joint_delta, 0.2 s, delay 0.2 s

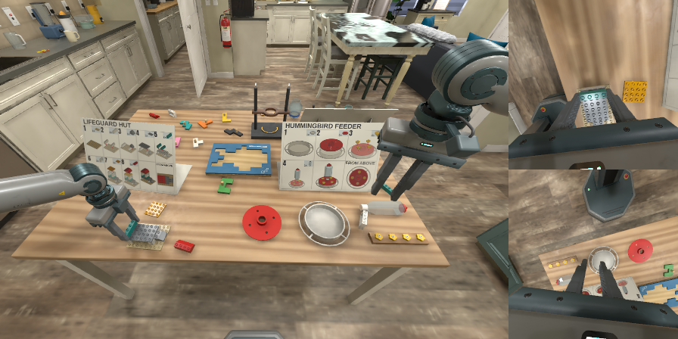R joints 101 63 -82 133 -74 100 97, 427 -301 348, 0 0 -100, 42 91 0, 30. L joints 78 70 -104 109 -103 68 -53, 494 444 56, 0 0 -100, 100 -10 0, 63. Torso joints 761. Base. Head 0 45. Camera 136 1 709, 71 0 -71, 0 -100 0

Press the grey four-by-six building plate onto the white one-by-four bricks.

R500499500499500500500500 L489495498491494489499490 B500500500
